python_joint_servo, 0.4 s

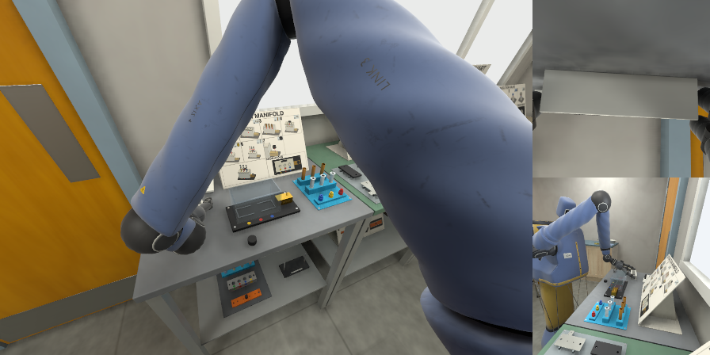R joints 128 -16 -118 129 -69 -50 124, 603 273 932, 78 42 -46, -47 88 0, 145, tips 0 -85 176, 15 82 178, -15 83 178. Torso joints 543. Base. Head -1 34. Camera 143 -3 1377, 82 -2 -57, -2 -100 0
arm.servo_j([2.227, -0.276, -2.056, 2.259, -1.201, -0.876, 2.161])
arm.gripper.move(0.145)
arm.move_thumb(0.000, -0.085, 0.176)
arm.move_index(0.015, 0.082, 0.178)
arm.move_middle(-0.015, 0.083, 0.178)
torso.move(0.543)
base.move(0.000, 0.000, 0.000)
head.move(-0.023, 0.599)

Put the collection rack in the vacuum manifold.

arm.servo_j([2.218, -0.203, -2.009, 2.247, -1.131, -0.777, 2.017])
head.move(-0.022, 0.599)
